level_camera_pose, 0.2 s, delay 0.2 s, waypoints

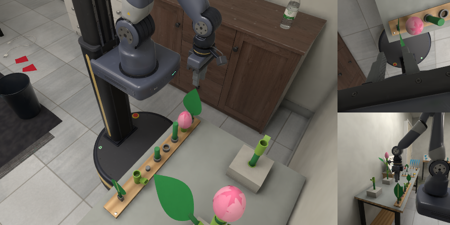R 119 606 667, 0 100 0, -60 0 -80, 32. Base. Camera 850, 1 77 64, 100 -2 0
R530652417500600500440500420032 B500500500

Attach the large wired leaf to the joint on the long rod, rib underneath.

R528654416 B500500501
